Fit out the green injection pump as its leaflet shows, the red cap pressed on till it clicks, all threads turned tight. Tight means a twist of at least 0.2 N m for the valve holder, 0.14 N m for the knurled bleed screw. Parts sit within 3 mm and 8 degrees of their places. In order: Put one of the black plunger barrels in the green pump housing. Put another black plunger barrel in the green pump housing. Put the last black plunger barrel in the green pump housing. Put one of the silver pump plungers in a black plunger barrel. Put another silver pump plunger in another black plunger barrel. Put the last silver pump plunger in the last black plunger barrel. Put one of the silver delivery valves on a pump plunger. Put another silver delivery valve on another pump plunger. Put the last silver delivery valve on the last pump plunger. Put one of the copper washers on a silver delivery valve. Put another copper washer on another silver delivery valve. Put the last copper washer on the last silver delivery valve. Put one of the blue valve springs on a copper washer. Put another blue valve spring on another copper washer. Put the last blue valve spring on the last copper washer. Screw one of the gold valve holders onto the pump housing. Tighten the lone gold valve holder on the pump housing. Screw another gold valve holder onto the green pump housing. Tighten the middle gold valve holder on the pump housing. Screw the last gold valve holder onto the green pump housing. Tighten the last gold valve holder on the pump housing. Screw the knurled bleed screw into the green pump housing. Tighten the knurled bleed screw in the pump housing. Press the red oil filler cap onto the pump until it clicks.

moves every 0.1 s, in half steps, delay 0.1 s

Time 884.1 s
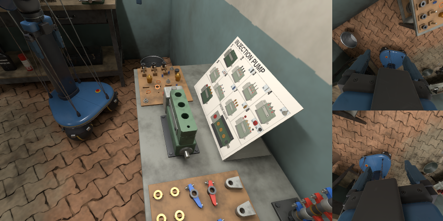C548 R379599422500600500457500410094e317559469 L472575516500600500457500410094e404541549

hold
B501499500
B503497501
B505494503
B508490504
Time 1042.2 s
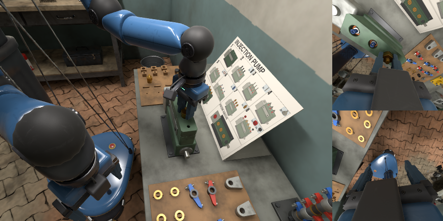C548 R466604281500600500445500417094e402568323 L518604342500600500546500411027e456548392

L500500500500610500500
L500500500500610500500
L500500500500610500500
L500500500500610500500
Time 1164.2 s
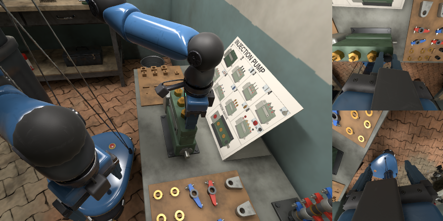C548 R466604281500600500445500417094e402568323 L520604331500600500499500400025e461540384

hold
L498502499500538500500
L498502499500578500500
L498502499500598500500
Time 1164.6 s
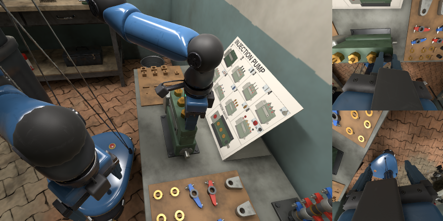C548 R466604281500600500445500417094e402568323 L520604331500600500480500402025e461540384

L498502499500606500500
L498502499500610500500
L498502499500612500500
L498502499500612500500
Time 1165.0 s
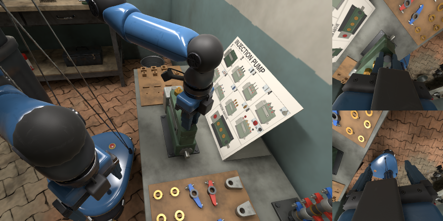C548 R466604281500600500445500417094e402568323 L520604331500600500416500446025e461540384

L498502499500612500500
L498502499500610500500
L499502502500610500500
L499502502500612500500
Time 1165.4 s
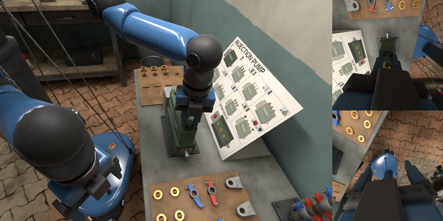C548 R466604281500600500445500417094e402568323 L520604331500600500404500526025e461540384

L499502502500612500500
L500502500500612500500
L500502500500610500500
L500502500500610500500
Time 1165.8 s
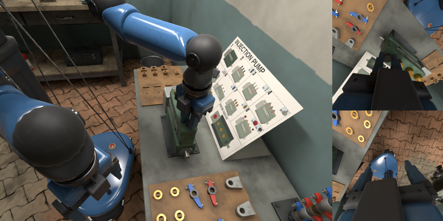C548 R466604281500600500445500417094e402568323 L520604331500600500465500594025e460540384

L500502500500610500500
L500502500500602500500
L500502500500588500500
L500502500500554500500
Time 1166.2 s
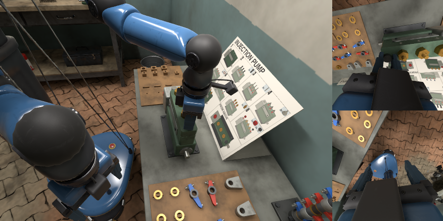C548 R466604281500600500445500417094e402568323 L520604331500600500532500595025e460541385

hold
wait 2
L500502500500500500510
L500502500500500500505
hold
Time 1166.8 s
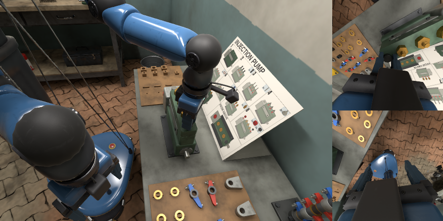C548 R466604281500600500445500417094e402568323 L520604331500600500547500588025e460541385

hold
hold
hold
L500498500500478500500
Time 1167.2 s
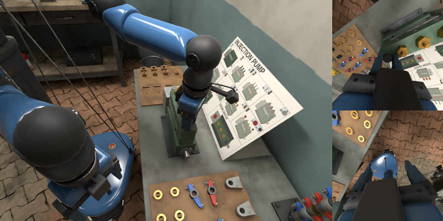C548 R466604281500600500445500417094e402568323 L520604331500600500547500588030e460541385

L500498500500438500500
L500500500500408500500
L500500500500396500500
L500500500500392500500
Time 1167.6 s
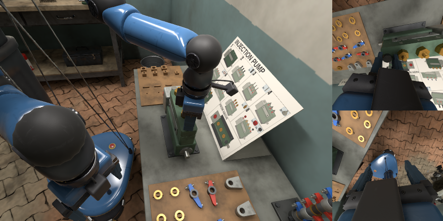C548 R466604281500600500445500417094e402568323 L520604331500600500498500600030e460541385

L500498500500390500500
L500498500500390500500
L500500500500390500500
L500500500500390500500
